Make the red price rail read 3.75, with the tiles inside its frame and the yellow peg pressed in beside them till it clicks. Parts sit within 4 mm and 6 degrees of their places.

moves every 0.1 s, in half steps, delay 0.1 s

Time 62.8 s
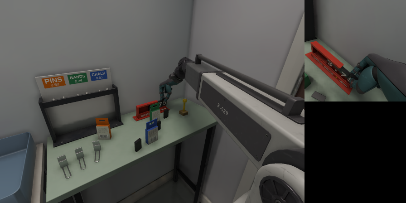C526 R514589444491599486435504576005t515537621i524559622m505556623r492529564l483531556e543540407

R488504493
R491504495
R494502499
hold
hold
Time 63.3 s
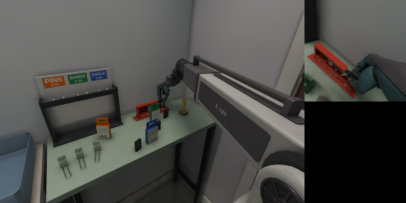C526 R511591442491599486435504576005t515537621i524559622m505556623r492529564l483531556e540541405

hold
R498500499t501507498i499498500m500495498
R498502499t500501500i500499500m500499500r500500499
Rt500499500i500501500m500501500r500501500
Rr499500500
Rt500500499i500501500m500501499r500500499
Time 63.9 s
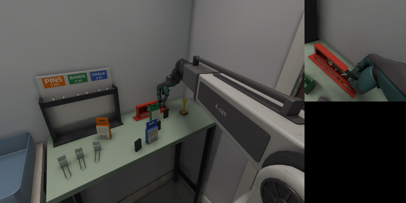C526 R511591442491599486435504576009t515535622i524560622m505557623r492529564l483531556e540542405

Rt500499499i500501500r500500499
R503502504498504504500t500496500i500504501m500504500
R510502507496506507500t500495500i500505500m500507500r499500506l500500506
R518502512495508509500r499501506l500499507
R525502516494510511500m501503500l500500506
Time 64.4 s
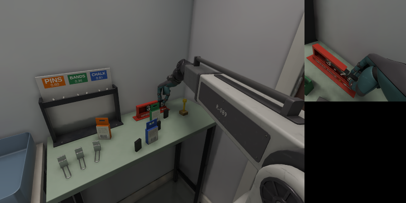C526 R512591443487598485437504578018t515531621i524564623m505563623r492529568l483531559e542542406

R531504519494512515500m501501500r500501503l500500506
R535504519494512515500r500501503l500502508
R536502510493512512500r500501503
R530502498494510511500r500501503
R520502488496506507500r500500502
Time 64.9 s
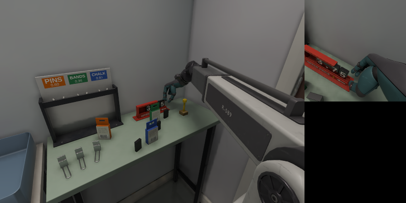C526 R520591446474595482445501584020t514530621i524565623m506565623r492531575l482532569e551545409

R509502482498504504500r500500502l500501502
R499502486
R490502490
R482504491500500500500
R481506490
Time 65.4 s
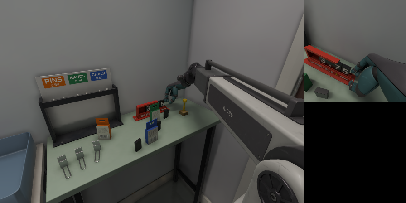C526 R521592442471594481447501585020t514530621i524565623m506565623r492531578l481533570e554546405

R479510489
R477510488
R475510487
R479510489
R486508492
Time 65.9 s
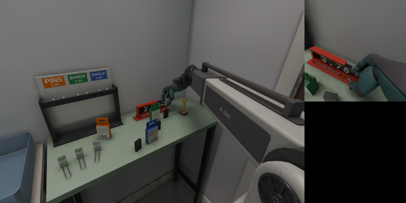C526 R515594439471594481447501585020t514530621i524565623m506565623r492531578l481533570e549548402

hold
hold
hold
R492498498
R486496492
R482496491
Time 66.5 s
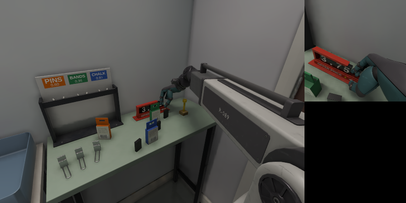C526 R513595438471594481447501585020t514530621i524565623m506565623r492531578l481533570e548548401

R484498491
R488498493
R491498495
R495498497
hold
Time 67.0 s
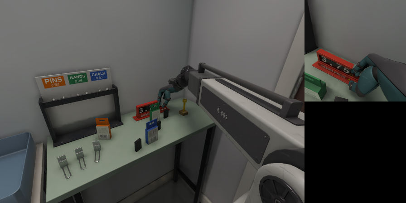C526 R510594436471594481448501585020t514530621i523565623m506565623r492531578l481533570e545548398

hold
R510494507t501498501i501502499m500502500
R525486513502500496500t501495501i501507499m500506500
R544470512505500491500t500493500i500508499m500507500
R558456502509500487500t500495500i500505499
R569442489511500483500i500502500
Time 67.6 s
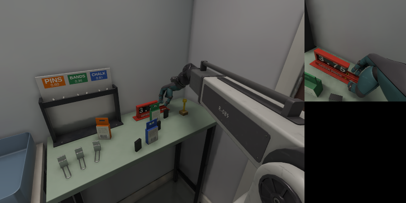C526 R515591437473595483448501585030t515525622i524571623m506570623r492531578l481533570e548544399

R572438480511500479500
R577440475512500477500
R576448473512500477500
R566468479511500479500
R549486485510498481500
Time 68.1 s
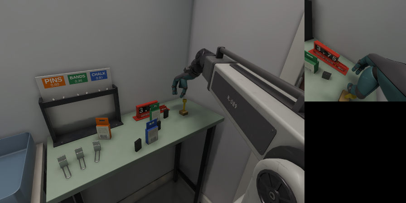C526 R535576433490599494448500585035t515523622i524573623m506572623r492531578l481533570e557530389

R526504494507498488500
R508514498503500495500
R500514500
hold
R499502502
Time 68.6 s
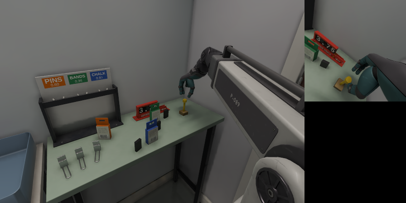C526 R542576431499600500448500585035t515523622i524573623m506572623r492531578l481533570e559530385

hold
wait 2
R497512501501500498500t500504500i500498500m500497500
R499522502t500506500i500496500m500495500
R499530502m500495500
R499532502t500505500i500496500m500495500
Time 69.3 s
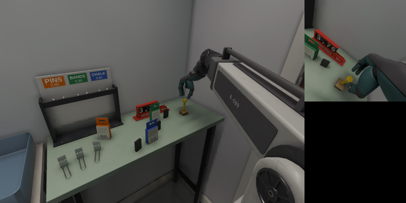C526 R542578431500600500447500585029t515526622i524571623m506570623r492531578l481533570e559532384

R499526502t500504500i500496500m500495500
R500518500t500504500i500496500m500495500
R500510500t500504500i500496500m500495500
Rt500499500i500496500m500499500
Ri500496500m500501500
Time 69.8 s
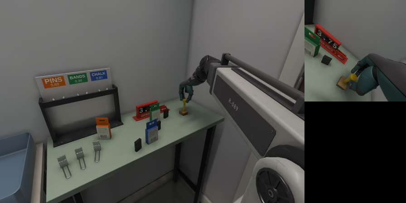C526 R542584431500600500448500585017t515531622i524565623m506563623r492531578l481533570e559536384

Ri500496500
Ri500495499
Rt501509497i499497499m500495498l501500499
Rt501514496i499497500m500493498r500499496l502499496
Ri499497499
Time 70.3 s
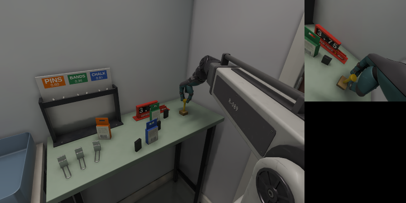C526 R542584431500600500448500585016t515530622i524561622m506563623r492531578l481533570e559536384

Rt501513496i499494499m499494498r500499496l502499496
Rt501514495i498491498m499492497r500499496l502499496
Rt502515494m499491496r500499496l501499496
R499500502t502516494i498491497m500490496r500499496l501499496
R499488502t502517494r500499496l501499496
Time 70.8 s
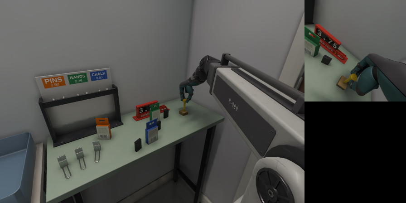C526 R542584431500600500448500585014t515532622i523561623m506562623r492530572l483531563e559536384

R499474502i499491498r500499496l501500497
R491466504r500499496
R477466508r500499496l500501498
R449470516
R422476522
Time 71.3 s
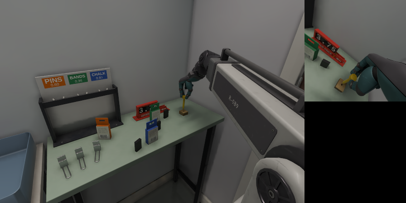C526 R540578431500600500447500585013t515532622i524560622m506561623r492528567l484530558e557531385

R402486527499498502500r499501498l500500499
R395492530
R402500527499500502500t502520493i498491498m499490496r500501498
R415506523t503522491i498490497m499489495
R445512514500500504500t503524490i498489497m499488495r500500498
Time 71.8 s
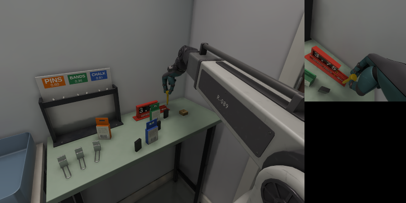C526 R516575438500600499447501585013t515532622i524560622m506561623r492529565l483531556e538528392

R473516508t502518493i498491497m500491496
R492514502499500502500t502516494i498491498
hold
Ri499492498
hold
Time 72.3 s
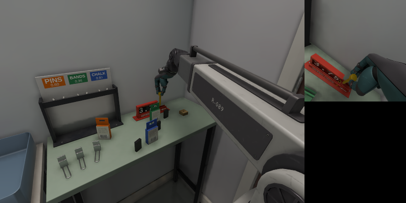C526 R508577439498600498447501585013t515532622i524560622m506561623r492529564l483531556e532530394

hold
hold
R499502502
hold
hold
hold
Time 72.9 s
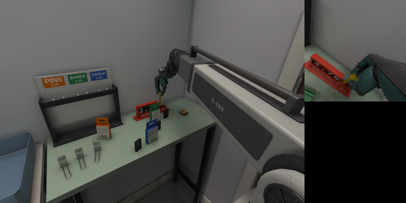C526 R508578439498600498447500585013t515532622i524560622m506561623r492529564l483531556e533531394

R492502498
R485506494
R485508494
R488508496
R494508499
R497510501
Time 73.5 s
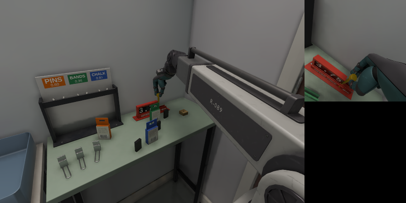C526 R506579438498600498447501585013t515532622i524560622m506561623r492529564l483531556e530532393

R499510502
R499510502
R499510502
R499510502
R500508500
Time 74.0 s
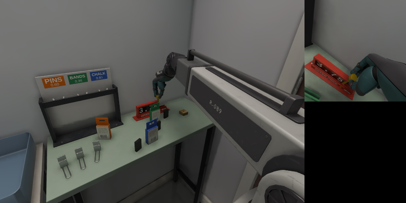C526 R506581438498600498447500585013t515532622i524560622m506561623r492529564l483531556e530534393

Rt503519493i498491498m500490496
Rt503521492i498490497m500489495
Rt503524490i497488496m500488494
R499504502
R499508502
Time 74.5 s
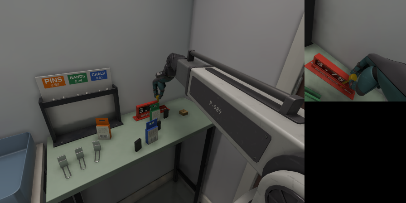C526 R506582438498600499447500585013t515533622i524560622m506561622r492529564l483531556e530534393

R499512502i498488497m499488495
R502514501
R502518501
R502522501
R499520502497500501500
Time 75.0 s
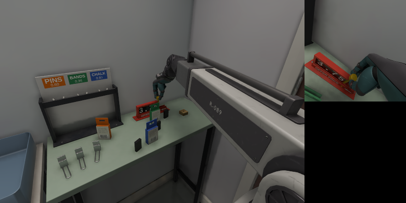C526 R506584438498600499447500585013t515533622i523560622m506561622r492529564l483531556e530535393

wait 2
R502518501
hold
R502516501
R499510502
R499504502
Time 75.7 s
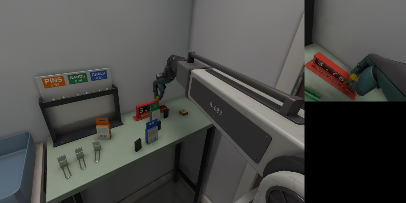C526 R506584438497600498447500585013t515533622i523560622m506561622r492529564l483531556e530536393

R499500502
R499496502
hold
Rt502517494i499492498m500491497
Rt502519492i499491497m500490496
Rt503522491i498490497m499489495
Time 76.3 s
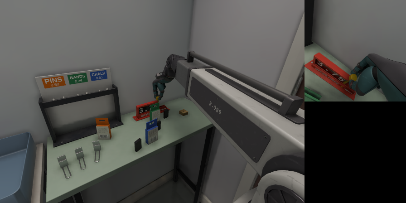C526 R505583438498600497447501585013t515532622i524560622m506561623r492529564l483531556e530535393

Rt502518493i498492498m499491496
R499500502t501506499i499497500m500497499r500500499
Rt500499500i500499500m501500500r500500499
R500502500t500499500i500501500m501501500r499500500
Rt500499500m500501500r499500500
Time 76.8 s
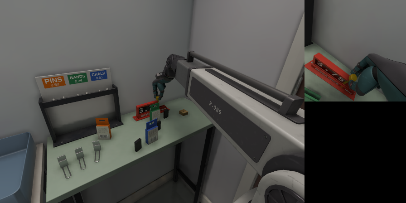C526 R505583438498600498447501585016t515531622i524561623m506562623r492529564l483531556e530535394

Ri500501500m500501500r500500499
Rt500497500i500503501m500503500r501500500
Rt500494499i500508500m500507499r500500503l500500503
R501498503t500492500i500510500m500509500l500500508
R501484503t500495500i500507500m500506500r499501508l500500506
R500466500l500501509
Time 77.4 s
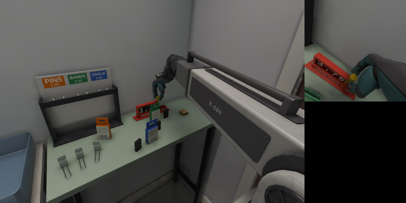C526 R505583438498600498447501585029t515525622i524569624m506570623r492529567l483530559e530535393

R506446494
R515434485r500501503l500501505
R529438472r500501503l500502504
R536450463r500501503l500501502
R533466468l500501502
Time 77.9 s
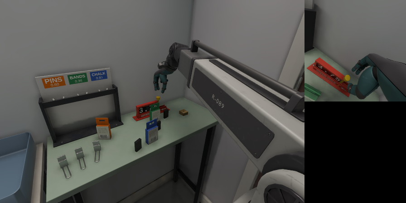C526 R509570435498600498447501585035t515523622i524572623m506572623r492530576l482531568e533524390

R519480481
R508492493l500500502
hold
hold
hold
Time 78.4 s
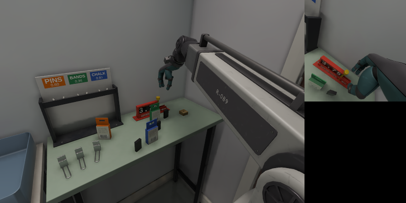C526 R513565430498600498447501585035t515522622i524572623m506572623r492531578l481532571e537520385

hold
hold
hold
R501500503
hold
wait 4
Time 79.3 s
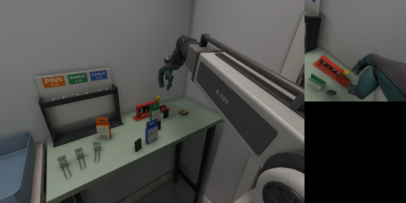C526 R514565430498600498447501585035t515522622i524572623m506572623r492531578l481532571e537520386

hold
hold
hold
hold
hold
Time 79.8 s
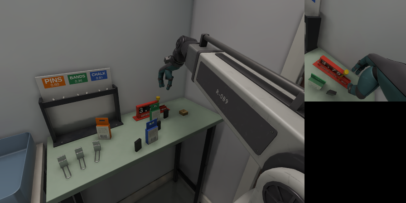C526 R514565430498600498447501585035t515522622i524572623m506572623r492531578l481532571e537520386

done
